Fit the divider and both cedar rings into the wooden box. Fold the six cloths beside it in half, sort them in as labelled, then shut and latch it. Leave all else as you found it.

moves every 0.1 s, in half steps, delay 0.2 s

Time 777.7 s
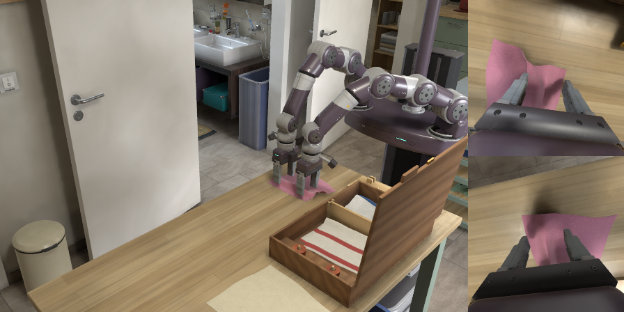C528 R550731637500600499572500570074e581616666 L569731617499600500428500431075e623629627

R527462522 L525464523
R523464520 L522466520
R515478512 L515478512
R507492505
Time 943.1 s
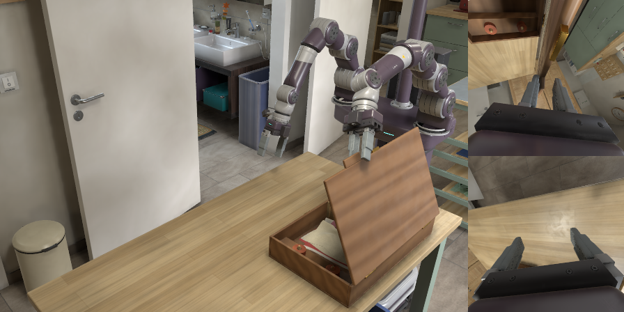C528 R533707633474593473567538564093e583602682 L584650521483567428565452441029e644604611

L505498502
hold
hold
L492504511498504496500
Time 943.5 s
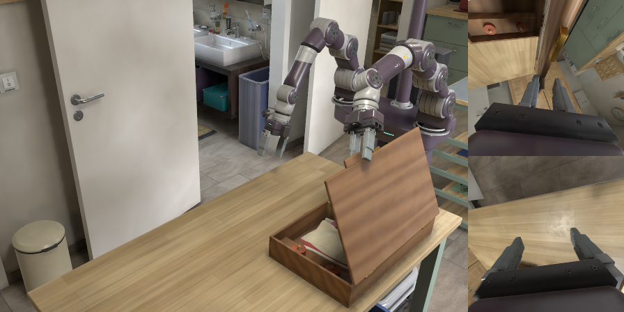C528 R533707633474593473567538564093e583602682 L584650521483567428565452441029e644603611

L481512521499506494500
L472520532498508492500
L464526539497508490500
L459532543496510488500
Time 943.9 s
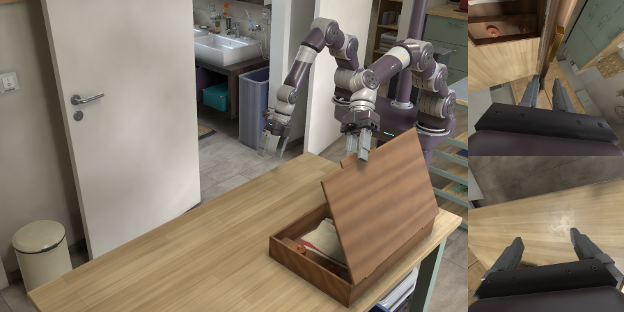C528 R533707633474593473567538564093e583602682 L581652524483567428561449439029e642604612

L458538546498512487500
L458544546498514487500
L459546543496514488500
L461550542496514488500
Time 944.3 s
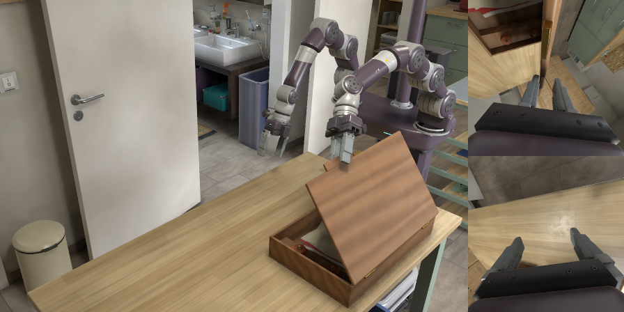C528 R533707633474593473567538564093e583602682 L571660533483567428551443435029e636607615

L462552540498514487503
L464554536498516487500
L467556532496516488500
L469560531496518488500
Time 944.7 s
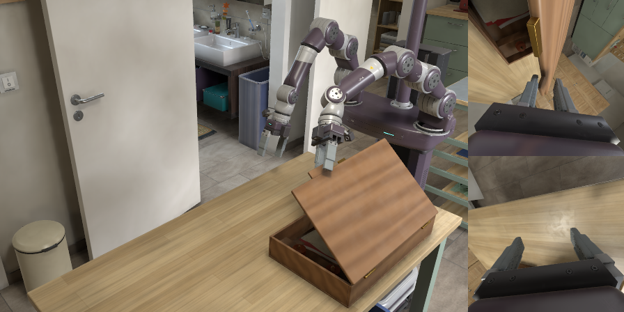C528 R533707633474593473567538564093e583602682 L563672541482567428538438432032e630612617

L470560529496520488500
L472560528495522487500
L474560524495522487500
L478560522495520487500
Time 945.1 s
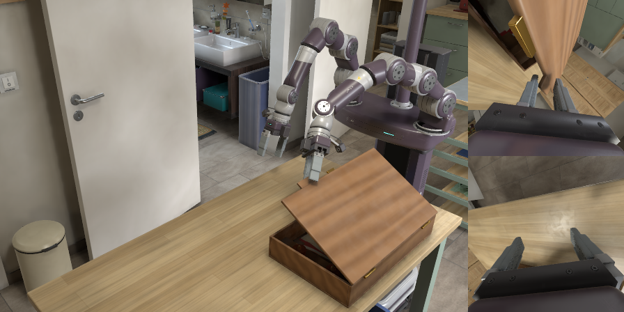C528 R533707633474593473567538564093e583602682 L556685547478567429522433430032e625619619

L482556518494520488500
L485550514492520488500
L487546513492520488500
L490540512493516490500
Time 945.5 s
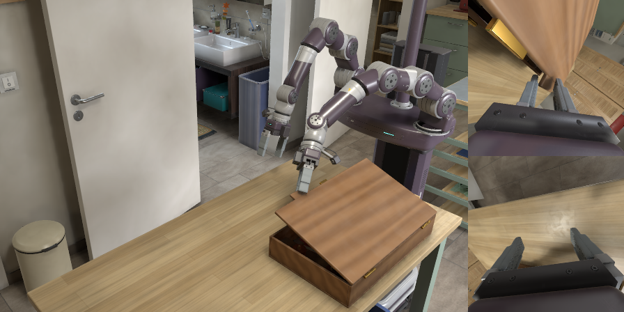C528 R533707633474593473567538564093e583602682 L551697551474566429505428431033e621626619

L491534509493514490500
L495528507494512492500
L496522506495510494500
L497512504
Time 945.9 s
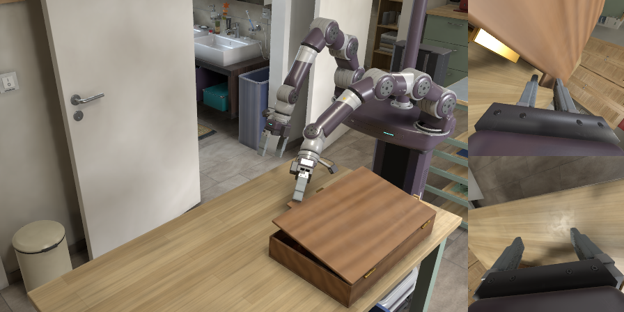C528 R533707633474593473567538564093e583602682 L549706553471564429492425435032e619632619

hold
hold
hold
L501498502498500501500
L501502502497502499500
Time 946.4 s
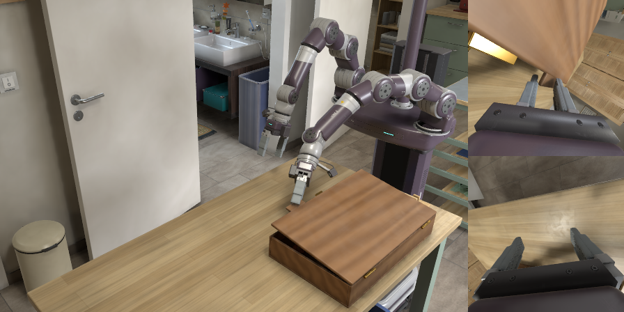C528 R533707633474593473567538564093e583602682 L549708553470564429490424436033e619633620

L499508503498504496500
L499510503498504496500
L498508501496504497500
L498506501497504499500
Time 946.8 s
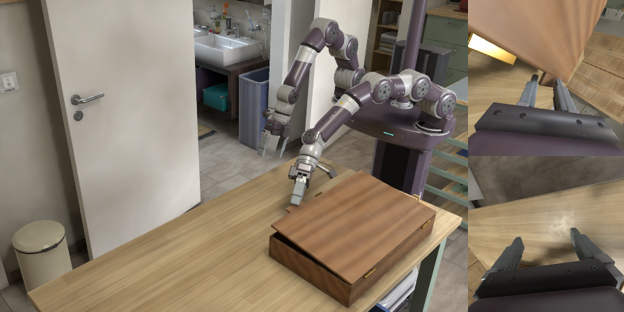C528 R533707633474593473567538564093e583602682 L548709554470563429487423437033e618635620

L498506501499504498500
Re499504498 L498508501498504496500e492504497
L498508501496504497500
L498508501496504497500
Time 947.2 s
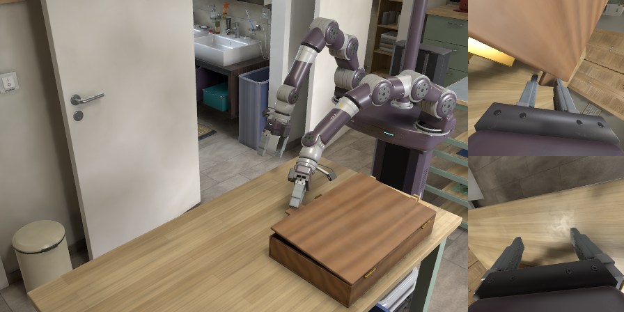C528 R533707633474593473567538564093e583602682 L548712554469563429483423439033e618636619

L498508501
L498508501499504498500
L498508501496504497500
L498508501496504497500
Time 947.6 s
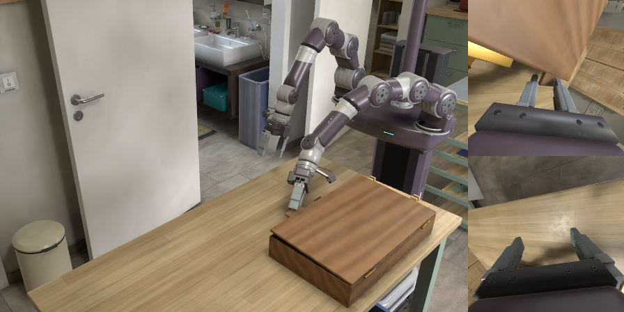C528 R533707633474593473567538564093e583602682 L548714554469563428480422441033e617637619

L498510501498504496500
L498508501499504498500
L498506501497504499500
L498504501
